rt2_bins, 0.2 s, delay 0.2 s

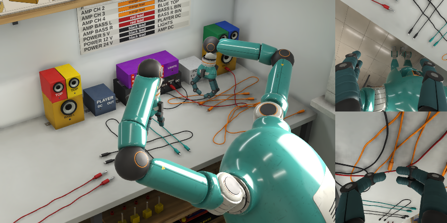R 450 -442 44, 3 19 -98, -99 11 0, 20, tips 0 -19 130, 12 18 131, -12 18 131. L 372 167 258, 0 0 -100, 0 -100 0, 126, tips 0 75 145, 12 -74 147, -12 -74 147. Base. Camera -269 1308 1231, 38 -74 -56, -89 -46 2

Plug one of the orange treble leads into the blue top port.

0 127 128 116 128 128 131 215 128 128 128 128 128 128 128 128 128 128 128 128 128 128 128 0 128 128 128 128 128 128 128 128 128 128 128 128
